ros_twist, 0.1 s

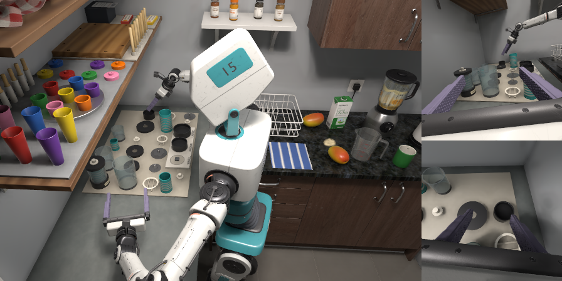R 648 -511 140, 59 3 -81, 3 -100 -1, 88. L 423 172 188, 47 -88 0, -88 -47 0, 128. Base. Camera -104 815 1105, 22 -74 -64, -96 -29 1

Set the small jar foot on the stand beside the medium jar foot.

right_twist: {linear: {x: 0.143, y: -0.101, z: -0.129}, angular: {x: 0.05, y: 0.14, z: -0.48}}
right_gripper: {position: 0.088}
left_twist: {linear: {x: 0.000, y: 0.000, z: 0.000}, angular: {x: 0.00, y: 0.00, z: 0.00}}
left_gripper: {position: 0.128}
cmd_vel: {linear: {x: 0.000, y: 0.000}, angular: {z: 0.00}}
